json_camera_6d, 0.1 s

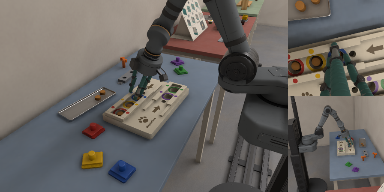R -34 -14 959, -30 69 66, 4 -68 73, 38. Base. Camera 555, 0 -84 -54
{"arm": {"position": [-0.034, -0.014, 0.959], "rotation": [-0.952, -0.249, -0.177, 0.042, -0.681, 0.732], "gripper": 0.038}, "base": [0.000, 0.000, 0.000]}

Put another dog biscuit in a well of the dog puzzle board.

{"arm": {"position": [-0.034, -0.014, 0.959], "rotation": [-0.952, -0.249, -0.177, 0.042, -0.680, 0.732], "gripper": 0.046}, "base": [0.000, 0.000, 0.000]}
